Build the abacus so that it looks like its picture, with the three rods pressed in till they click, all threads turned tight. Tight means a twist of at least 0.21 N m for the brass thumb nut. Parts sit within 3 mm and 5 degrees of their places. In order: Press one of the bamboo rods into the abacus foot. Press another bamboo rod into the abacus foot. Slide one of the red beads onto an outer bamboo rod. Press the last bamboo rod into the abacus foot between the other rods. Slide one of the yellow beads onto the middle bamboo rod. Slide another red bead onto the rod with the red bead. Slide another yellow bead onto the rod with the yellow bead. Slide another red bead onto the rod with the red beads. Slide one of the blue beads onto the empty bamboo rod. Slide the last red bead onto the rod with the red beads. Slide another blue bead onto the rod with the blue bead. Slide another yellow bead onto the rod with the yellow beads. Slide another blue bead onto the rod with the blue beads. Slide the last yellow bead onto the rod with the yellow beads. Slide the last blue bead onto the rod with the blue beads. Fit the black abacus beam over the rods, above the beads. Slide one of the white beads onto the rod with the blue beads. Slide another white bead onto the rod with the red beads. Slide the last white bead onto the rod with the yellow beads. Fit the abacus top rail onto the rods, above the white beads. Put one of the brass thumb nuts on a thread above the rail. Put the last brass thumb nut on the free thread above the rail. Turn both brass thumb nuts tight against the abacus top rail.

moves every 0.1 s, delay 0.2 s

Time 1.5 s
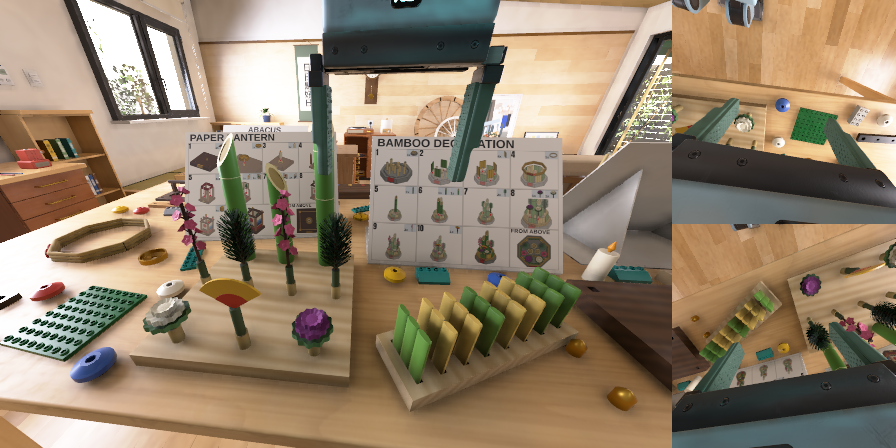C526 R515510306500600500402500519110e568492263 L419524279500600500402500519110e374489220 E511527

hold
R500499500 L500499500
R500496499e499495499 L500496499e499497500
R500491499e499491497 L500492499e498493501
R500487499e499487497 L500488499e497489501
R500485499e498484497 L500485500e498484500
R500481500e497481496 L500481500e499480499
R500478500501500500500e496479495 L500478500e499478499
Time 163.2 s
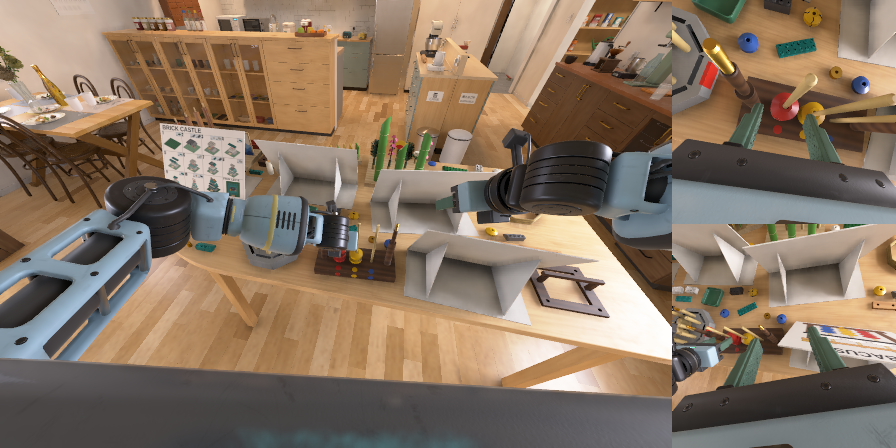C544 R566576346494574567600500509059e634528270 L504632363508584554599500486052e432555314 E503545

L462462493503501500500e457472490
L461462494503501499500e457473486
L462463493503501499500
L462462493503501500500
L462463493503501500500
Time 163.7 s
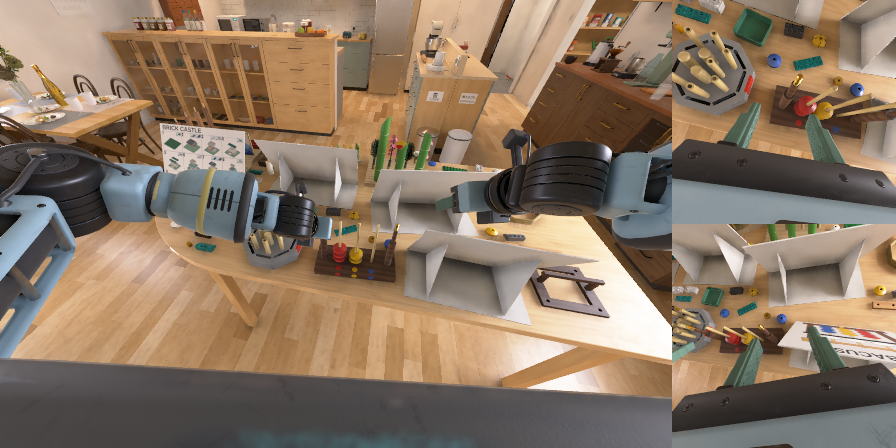C544 R566577346494574567600500509059e635528270 L487611358509580559599500485059e410540310 E503545

L462463494503501500500
L462462494503501500500
L462462493502501499500
L462463493502501499500
L465466494503501500500
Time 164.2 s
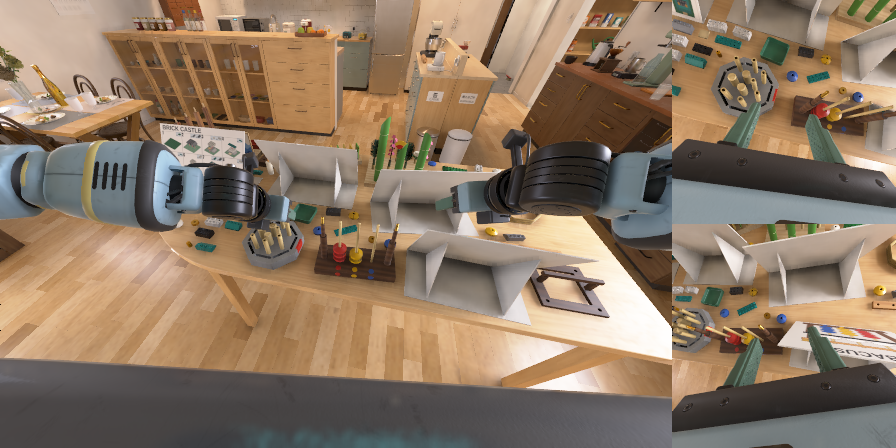C544 R566577346494574567600500509059e635528270 L466590354511577563598500482059e388530297 E503545

L479478496502501500500
L493492499
hold
hold
hold
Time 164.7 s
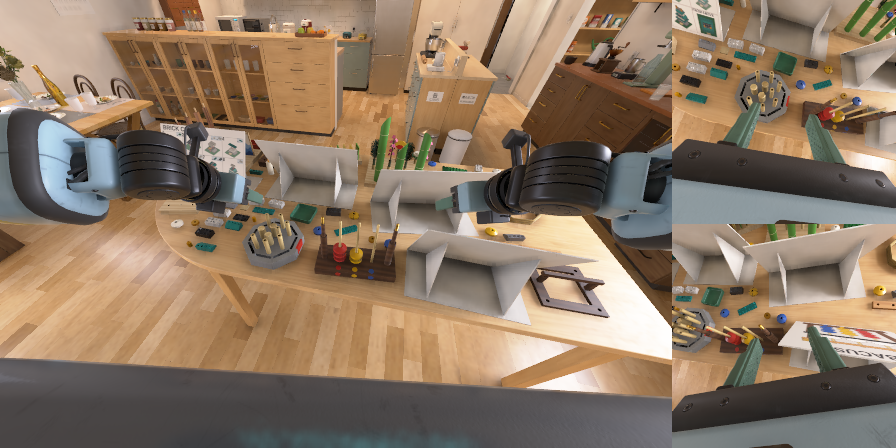C544 R566577346494574567600500509059e635528270 L452577352513574566598500481059e375528283 E503545

B501502504
B504506512
B507510522
B509515530
B511519538
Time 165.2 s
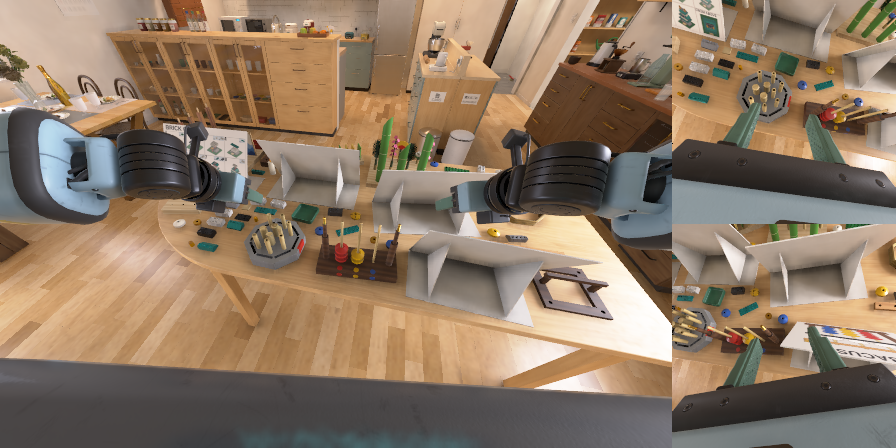C544 R566577346494574567600500509059e633528272 L452577352513574566598500481059e374527283 E503545

B513522545
B515526553
B517530559
B518532565
B519535570
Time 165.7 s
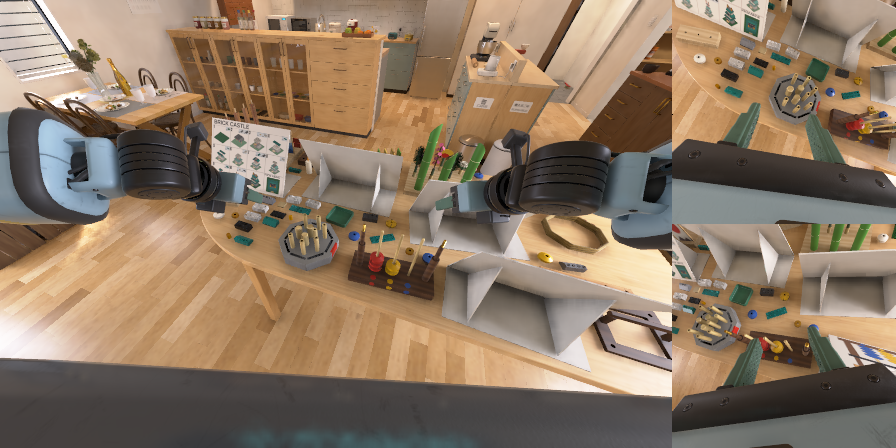C544 R566577346494574567600500509059e634528270 L452577352513574566598500481059e375528284 E503545

B520537574
B521538576
B521539579
B521540580
B522540580
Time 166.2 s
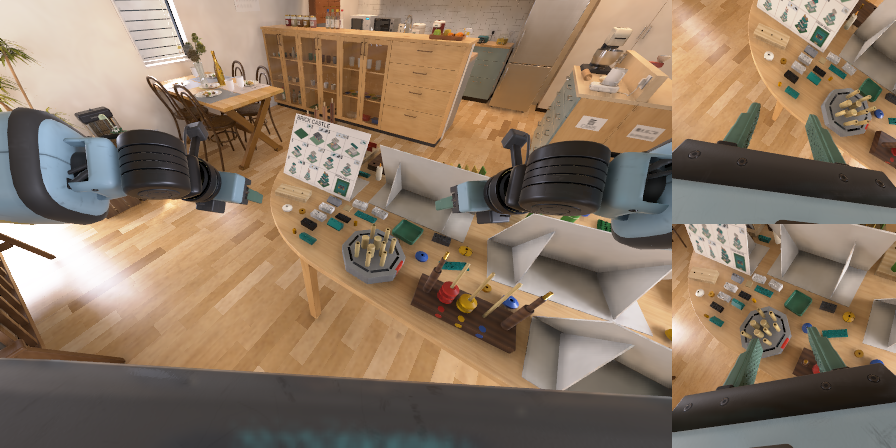C544 R566577346494574567600500509059e634528270 L452577352513574566598500481059e375528283 E503545

B522540579
B521538577
B520537573
B519535570
B518533566
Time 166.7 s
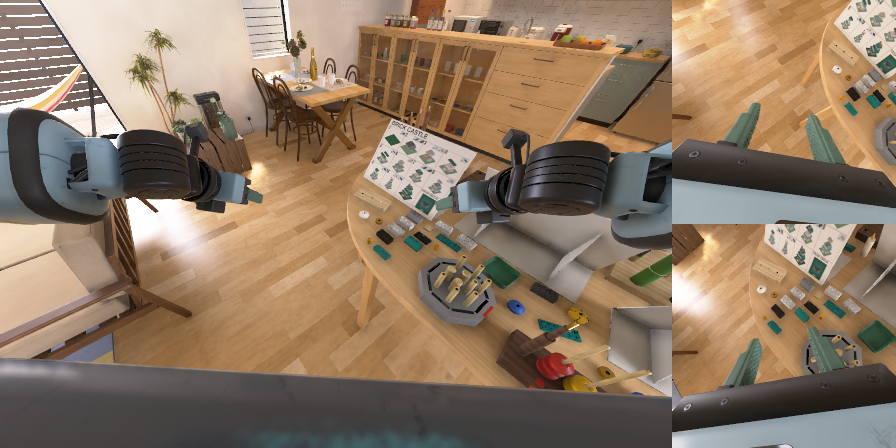C544 R566577346494574567600500509059e635528270 L452577352513574566598500481059e375527283 E503545

B517530561
B515526554
B513523547
B512519539
B510515531
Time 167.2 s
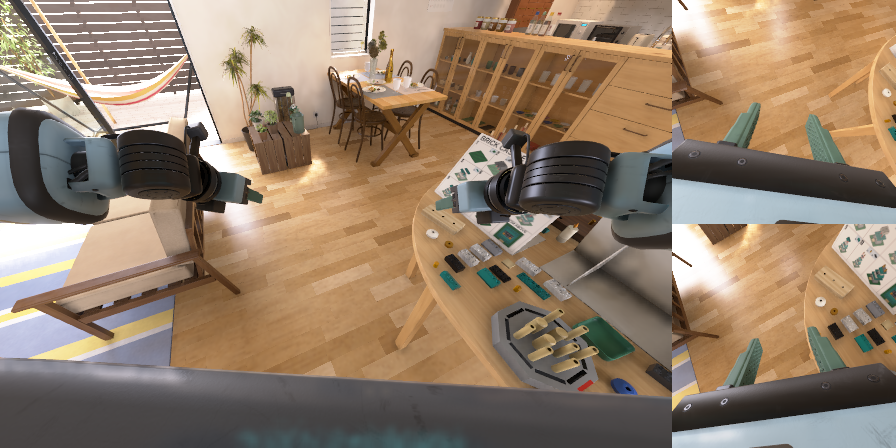C544 R566577346495574567600500509059e635528270 L452577352513574566598500481059e376527283 E503545

B507511523
B504507515
hold
B502501500
B505502497
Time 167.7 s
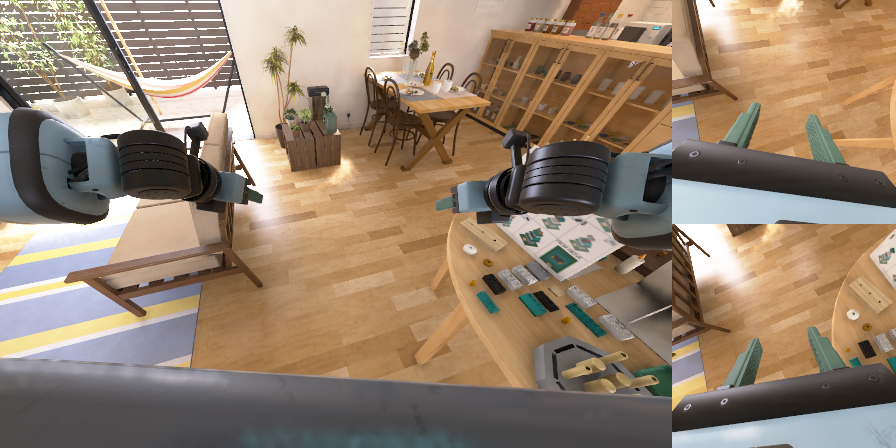C544 R566577346495574567600500509059e635528270 L452577352513574566598500481059e376527283 E503545

B508503496
B512504495
B516506493
B519507492
B522508490
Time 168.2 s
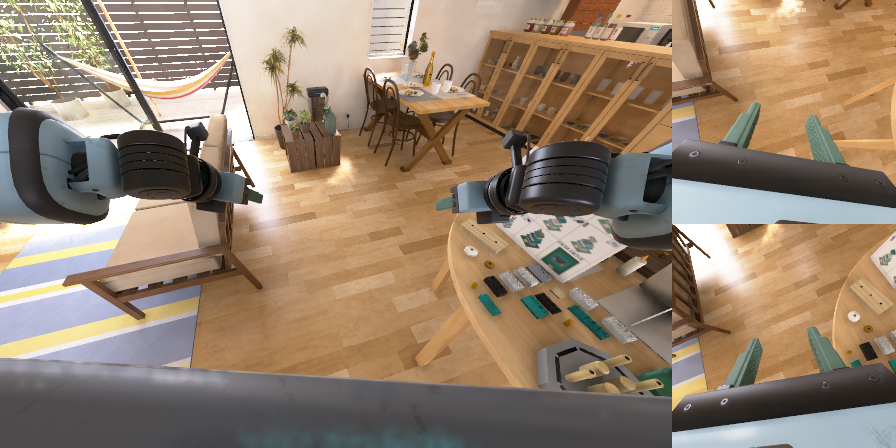C544 R566577346494574567600500509059e635528270 L452577352513574566598500481059e375528283 E503545

B526509489
B529510487
B532510485
L500501501 B535511484
B538513483
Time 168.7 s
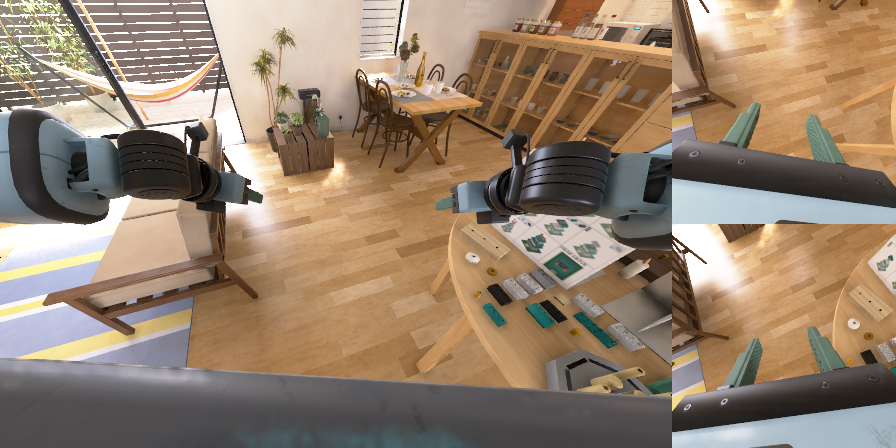C544 R566576346494574567600500509059e634528270 L452577352513574566598500481059e375527284 E503545

B541514482
B544515480
B547516479
B550516478
B552517477
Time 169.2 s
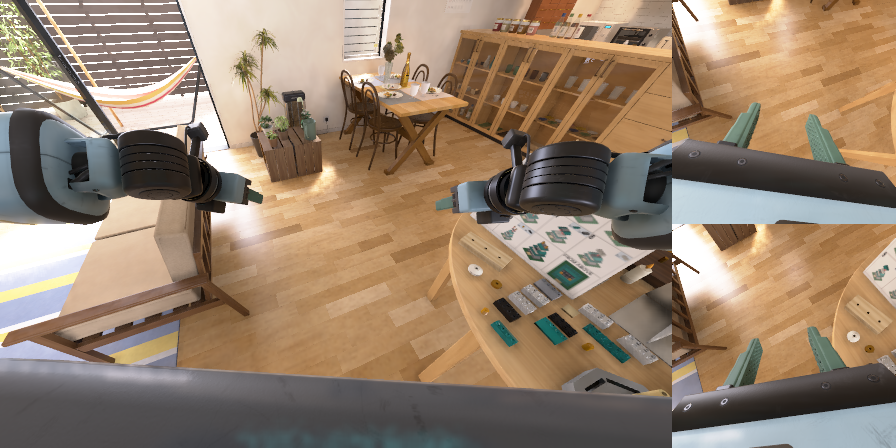C544 R566576346494574567600500509059e635528270 L452577352513574566598500481059e376528284 E503545

B555518475
B557519474
B559519474
B560520473
B563520472
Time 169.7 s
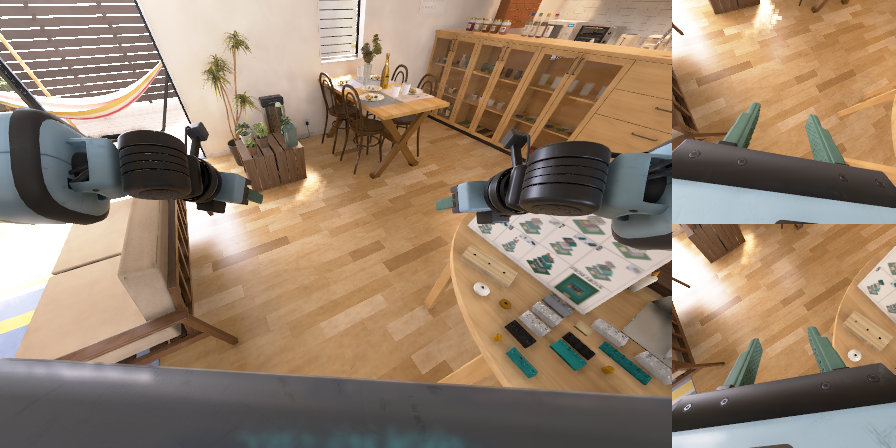C544 R566576346494574567600500509059e635528270 L452577352513574566598500481059e375528284 E503545

B565521471
B566521470
B567522470
B569522469
B571523468
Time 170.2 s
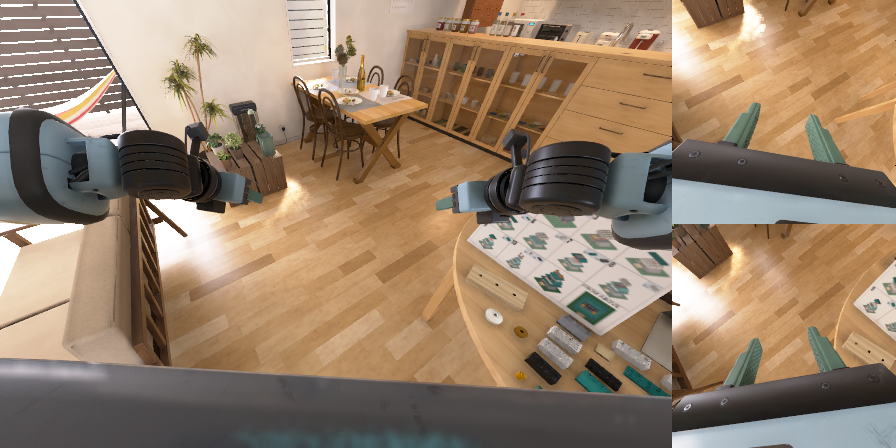C544 R566577346494574567600500509059e635528270 L452577352513574566598500481059e376527283 E503545

B572523468
B572523468
B572523468
B572523467
B573523467
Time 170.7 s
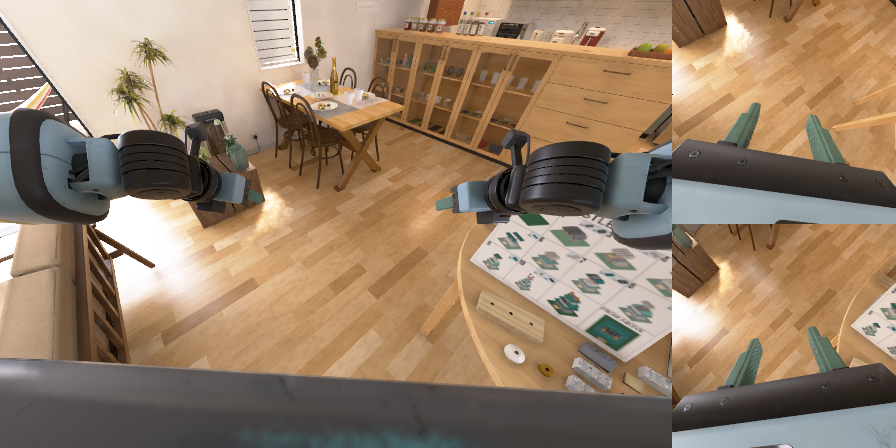C544 R566577346494574567600500509059e635528270 L452577352513574566598500481059e376527283 E503545

B573524467
B573524467
B573524467
B573523468
B573523468
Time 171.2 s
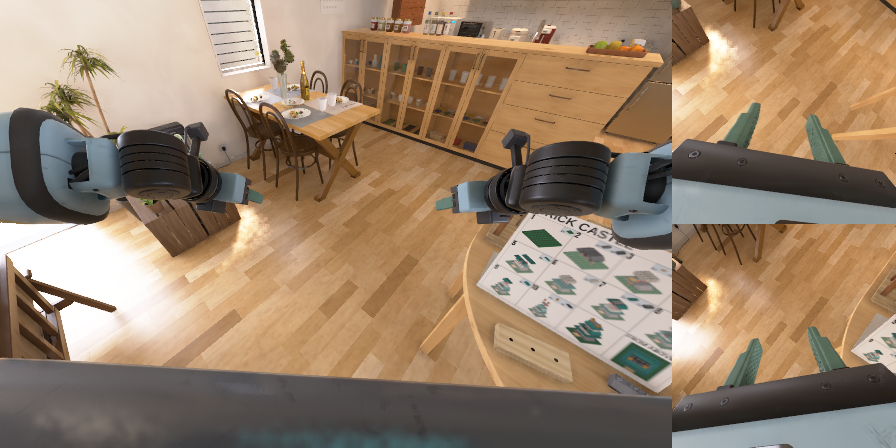C544 R566577346494574567600500509059e635528270 L452577352513574566598500481059e376527283 E503545

B572523468
B570523468
B569522469
B568522470
B566521471
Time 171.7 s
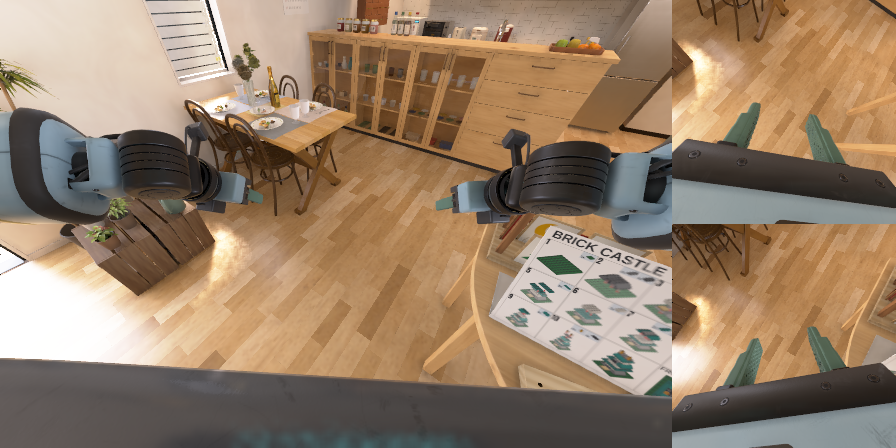C544 R566577346494574567600500509059e635528270 L452577352513574566598500481059e376527283 E503545

B565521471
B563520471
B561520472
B559520473
B557519475
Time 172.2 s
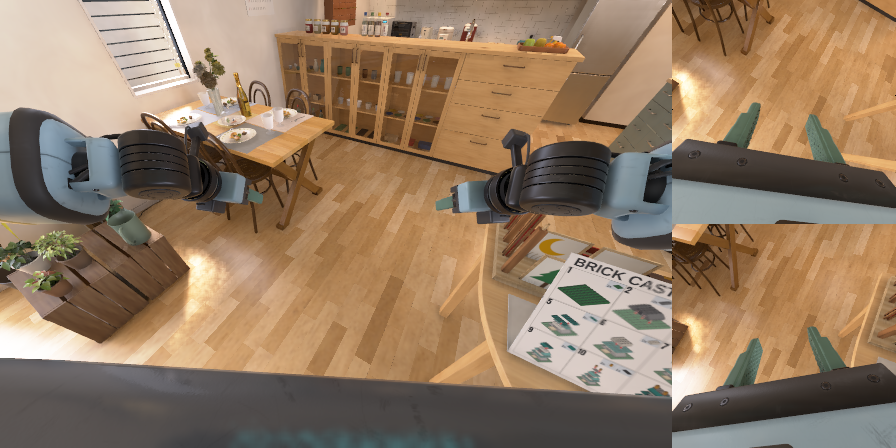C544 R566577346494574567600500509059e635528270 L452577352513574566598500481059e376527283 E503545

B555518476
B553517476
B550516477
B547516479
B545515480
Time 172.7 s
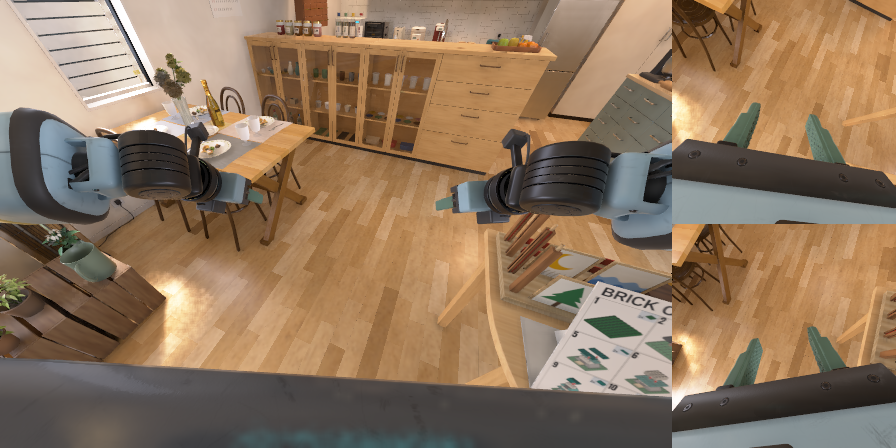C544 R566577346494574567600500509059e635528270 L452577352513574566598500481059e376528283 E503545

B541514481
B539513483
B536512484
B532511485
B529510487
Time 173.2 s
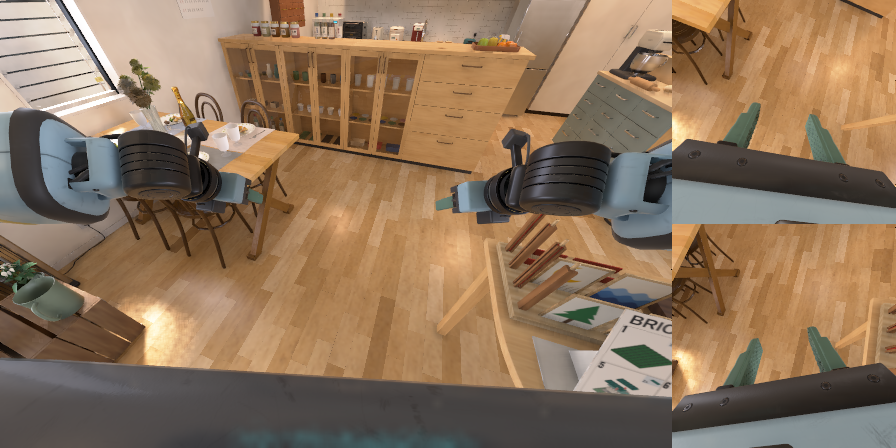C544 R566577346494574567600500509059e635528270 L452577352513574566598500481059e376528283 E503545

B526509489
B523508490
B519507491
B516505492
B512504494
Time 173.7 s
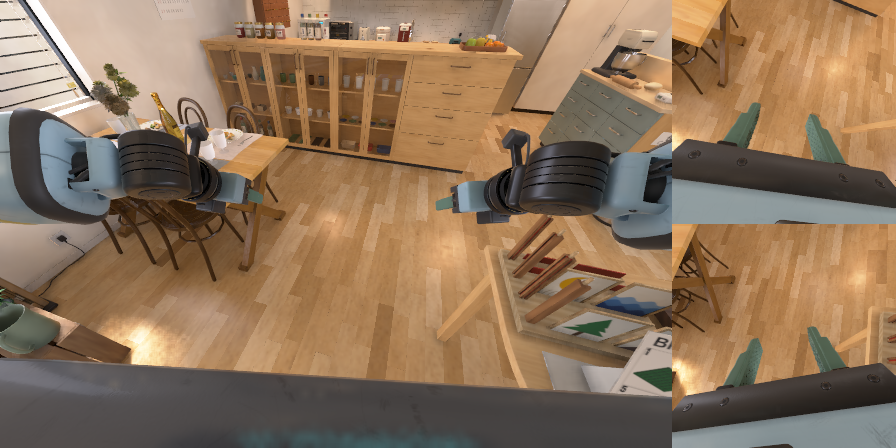C544 R566577346494574567600500509059e635528270 L452577352513574566598500481059e376527283 E503545

B509503496
B505502498
hold
B502501499
B505502497
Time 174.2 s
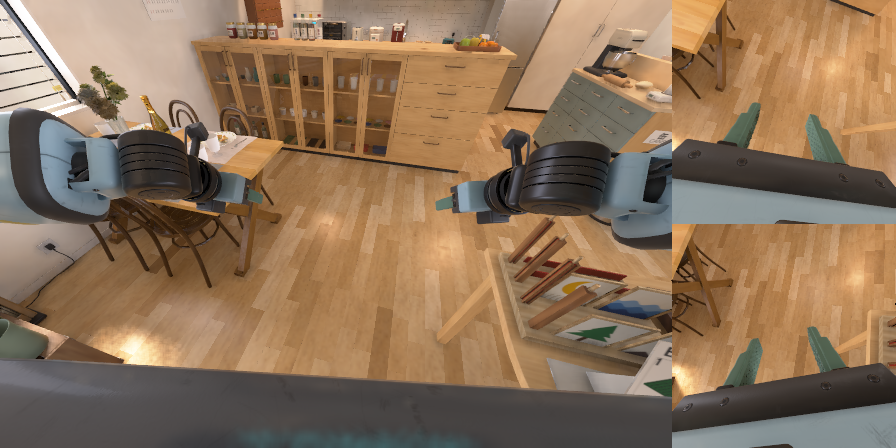C544 R566577346494574567600500509059e635528270 L452577352513574566598500481059e375527283 E503545

B509503495
B512504492
B516505490
B519506488
B522507487
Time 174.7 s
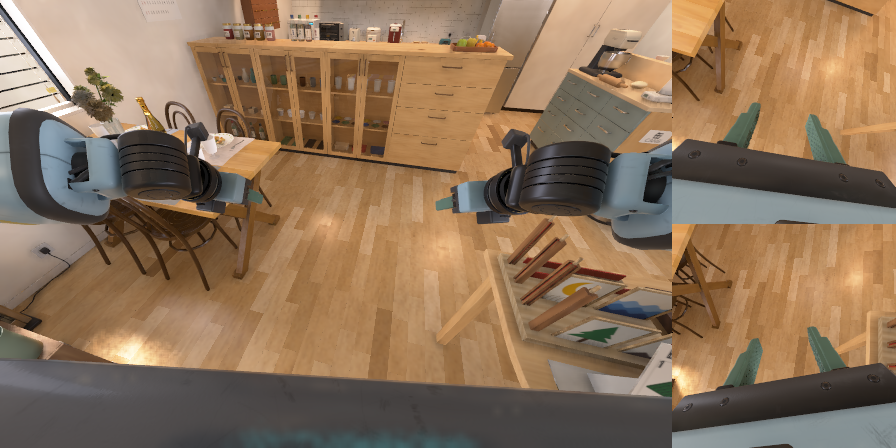C544 R566577346494574567600500509059e635528270 L452577352513574566598500481059e375528283 E503545

B525508484
B529509482
B532510480
B535510479
B538511476
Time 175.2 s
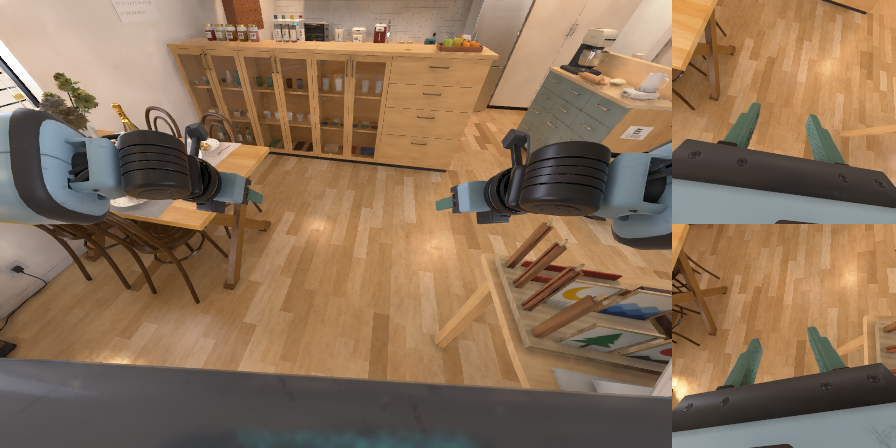C544 R566576346494574567600500509059e635528270 L452577352513574566598500481059e375528284 E503545

B541512475
B543514473
B546514471
B549515470
B551515468
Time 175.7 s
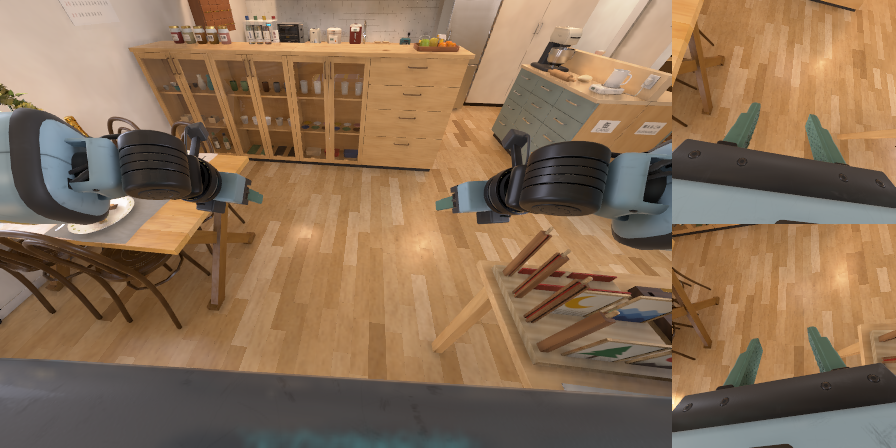C544 R566577346494574567600500509059e634528270 L452577352513574566598500481059e375528284 E503545

B554516466
B556517465
B559517464
B561518463
B563518461
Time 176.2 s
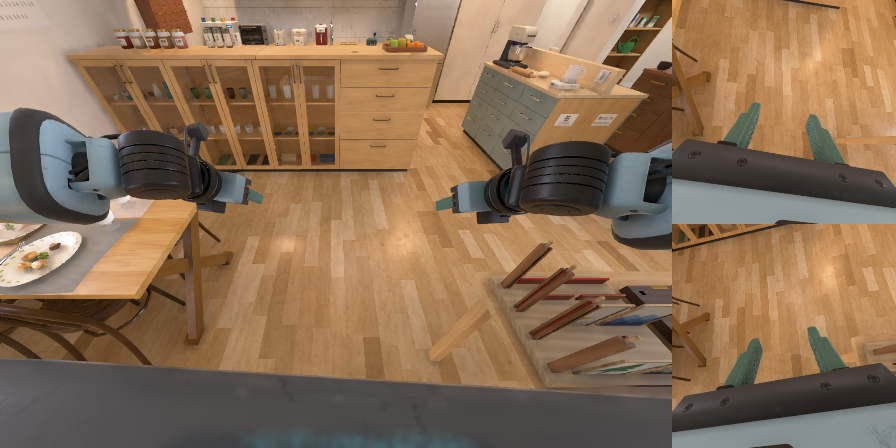C544 R566577346494574567600500509059e634528272 L452577352513574566598500481059e375528288 E503545

B564519460
B566519459
B568519458
B569520457
B570520456
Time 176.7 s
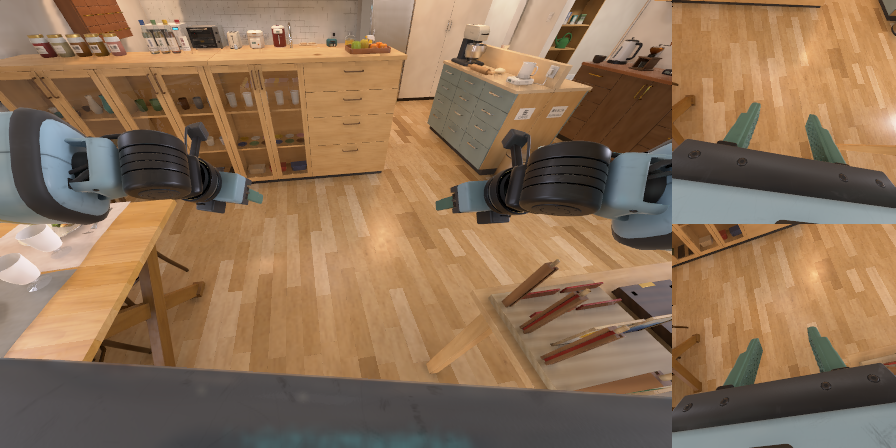C544 R566577346494574567600500509059e635528270 L452577352513574566598500481059e376528284 E503545

B570520456
B572521456
B573521455
B573521455
B574521454
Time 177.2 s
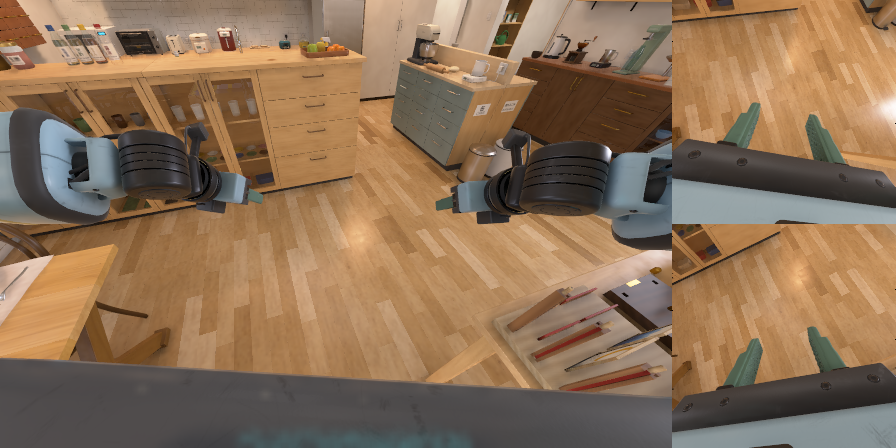C544 R566576346494574567600500509059e635528270 L452577352513574566598500481059e375528284 E503545

B575521454
B574521454
B573521454
B574521454
B574521455
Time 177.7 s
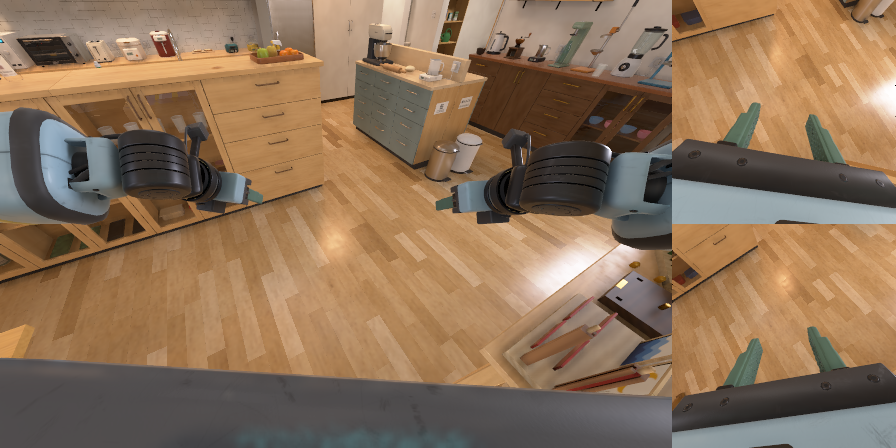C544 R566577346494574567600500509059e635528270 L452577352513574566598500481059e376528283 E503545

B573521455
B572521455
B571520455
B570520456
B570520457
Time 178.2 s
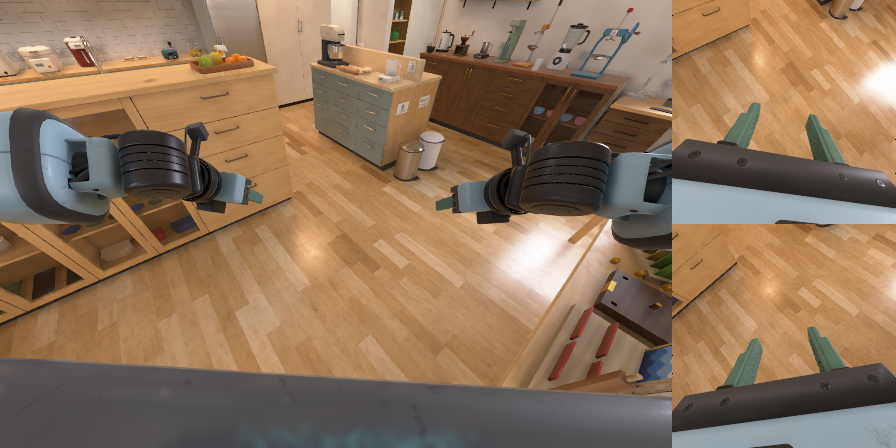C544 R566577346494574567600500509059e635528270 L452577352513574566598500481059e376528283 E503545

B569520458
B567519459
B564519460
B563519461
B561518462
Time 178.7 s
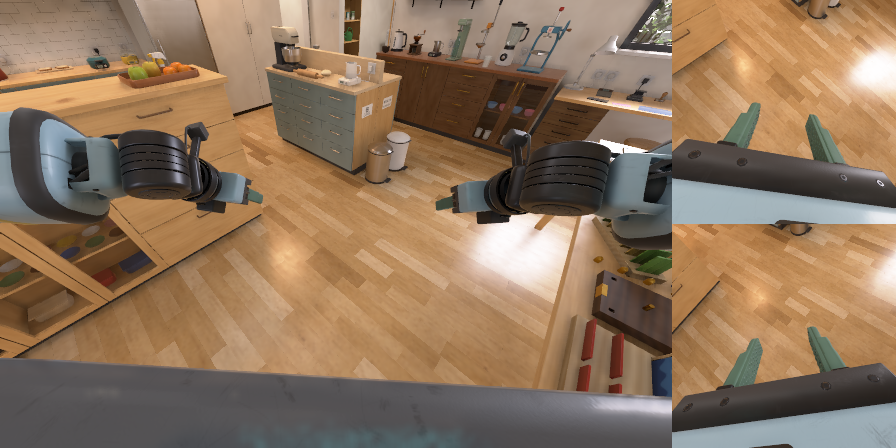C544 R566577346494574567600500509059e635528270 L452577352513574566598500481059e376527283 E503545

B560517463
B557517465
B555516466
B552516467
B549515469
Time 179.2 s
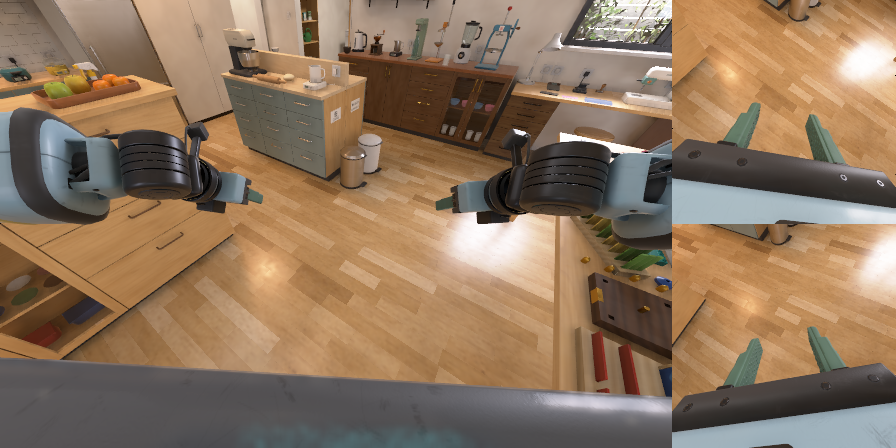C544 R566577346494574567600500509059e635528270 L452577352513574566598500481059e376527283 E503545

B547514471
B545513472
B542513474
B539512476
B535511478
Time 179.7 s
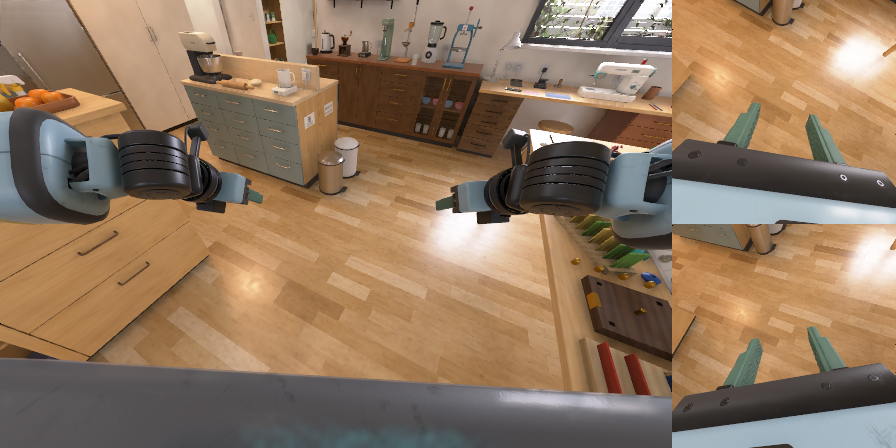C544 R566577346494574567600500509059e635528270 L452577352513574566598500481059e376527283 E503545

B533510479
B530509481
B526508484
B522508486
B519507488
